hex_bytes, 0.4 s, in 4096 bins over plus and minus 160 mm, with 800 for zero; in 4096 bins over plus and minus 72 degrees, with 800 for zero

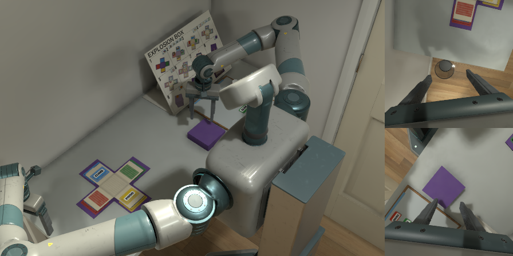R 36 1353 1335, -1 100 -1, -99 -1 14, 70. L -518 1312 799, 0 100 0, 94 0 -34, 110. Base. Camera 1431, 0 73 68, 100 0 0

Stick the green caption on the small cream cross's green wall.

5093667F28087FE4D27498048057FC800800800240800800800
